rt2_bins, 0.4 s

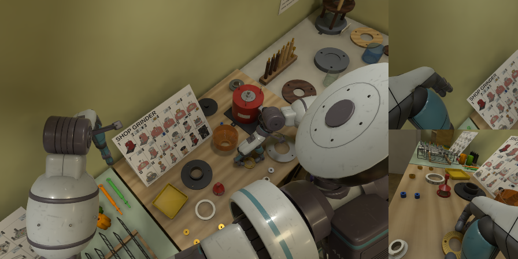R 414 -30 9, -29 7 -95, 25 97 0, 30, tips 24 24 137, 25 92 136, 9 56 78. L 517 480 509, 0 0 -100, -100 0 0, 119, tips 21 14 152, 30 -130 154, 6 -130 154. Base. Camera -4 361 1208, 51 -18 -85, -45 -89 -9

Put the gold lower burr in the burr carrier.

0 128 128 131 128 128 128 224 128 128 128 128 128 128 128 128 128 128 128 128 128 128 128 0 128 128 128 128 128 128 128 128 128 128 128 128
